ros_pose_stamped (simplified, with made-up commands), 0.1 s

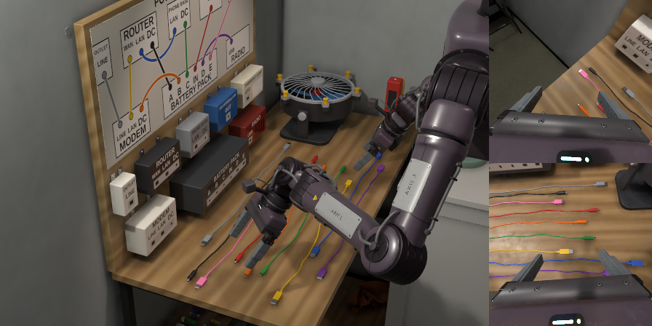R 377 -304 95, 57 5 -82, 8 -100 0, 110. L 486 261 123, 42 39 -82, 68 -73 0, 110. Base. Camera -75 1396 1085, 38 -78 -50, -90 -43 -1
right_pose: {position: {x: 0.3774, y: -0.3039, z: 0.0945}, orientation: {x: -0.953, y: -0.036, z: -0.300, w: 0.013}}
right_gripper: {position: 0.1100}
left_pose: {position: {x: 0.4857, y: 0.2615, z: 0.1232}, orientation: {x: -0.888, y: -0.348, z: -0.281, w: 0.108}}
left_gripper: {position: 0.1100}
base: {forward: 0.0000, left: 0.0000, turn_left: 0.000}

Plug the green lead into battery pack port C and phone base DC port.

right_pose: {position: {x: 0.3844, y: -0.3084, z: 0.0938}, orientation: {x: -0.953, y: 0.034, z: -0.300, w: -0.009}}
right_gripper: {position: 0.0700}
left_pose: {position: {x: 0.4840, y: 0.2535, z: 0.1177}, orientation: {x: -0.875, y: -0.379, z: -0.276, w: 0.118}}
left_gripper: {position: 0.0700}
